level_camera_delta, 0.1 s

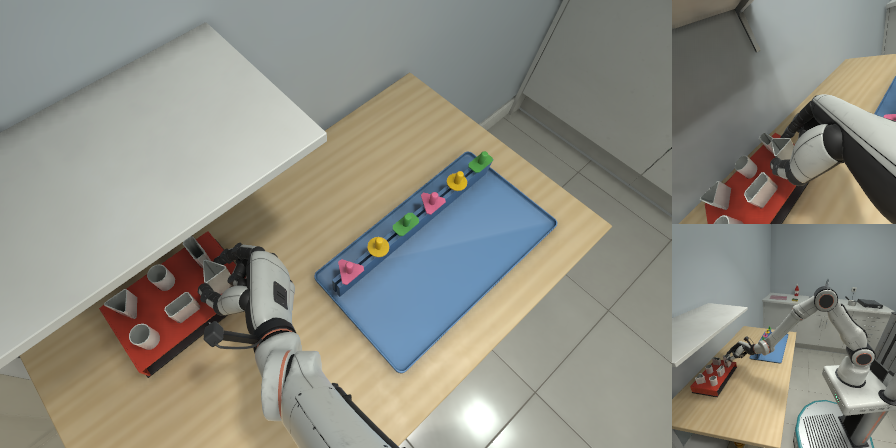R -232 720 266, -78 56 27, 35 3 94, 18, tips 21 39 176, 22 96 178, 9 62 97, -14 59 86, -31 57 78. Base. Camera 839, -2 89 46, 100 2 0

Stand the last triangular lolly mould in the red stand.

R499527500500500500485t500504499i501497499m500499500r500499500l500500500 B500500500
